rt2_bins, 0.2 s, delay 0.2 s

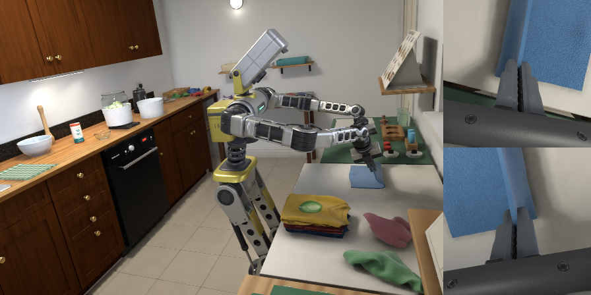R 567 12 889, 28 37 -89, 95 2 30, 3. L 561 235 889, 26 -52 -81, -95 -1 -30, 3. Base. Camera 519 -1425 1501, -38 87 -31, 92 36 -14

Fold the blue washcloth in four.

0 120 128 121 128 119 130 255 121 128 121 128 119 128 253 128 128 128
